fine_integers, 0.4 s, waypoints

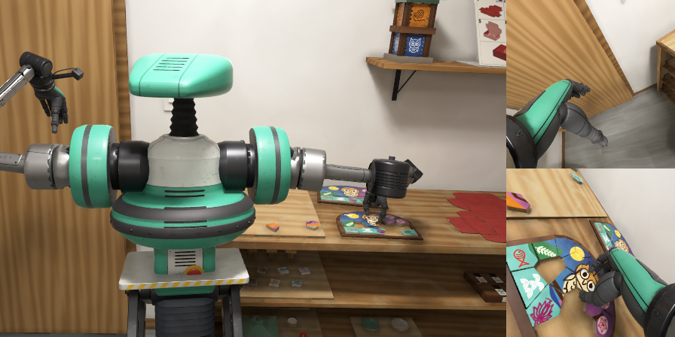R 357 -661 35, 1 -1 -100, 91 41 0, 29, tips 15 15 124, 15 73 126, 6 45 63, -10 43 56, -22 42 50. L 447 373 329, 1 0 -100, -100 0 -1, 96, tips 15 12 123, 21 -106 124, 4 -106 125, -13 -107 122, -28 -104 102. Base. Camera -942 15 681, 93 -17 -33, -16 -99 5
35721,-66088,3530,17046,26251,-65,2890,1518,1479,12439,1520,7274,12557,623,4464,6263,-1008,4329,5568,-2195,4174,5046,44663,37337,32880,-22193,22199,-132,9600,1510,1200,12308,2105,-10568,12422,400,-10623,12529,-1251,-10688,12155,-2811,-10441,10220,0,0,0

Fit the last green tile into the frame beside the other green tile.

35731,-65986,4984,17052,26254,-73,4646,1511,550,12446,1518,8819,12561,623,4418,7102,-996,4136,6074,-2192,3937,5462,44682,37348,32875,-22193,22200,-131,9600,1510,1201,12308,2105,-10568,12422,400,-10623,12529,-1251,-10688,12155,-2811,-10441,10220,-2,-5,3
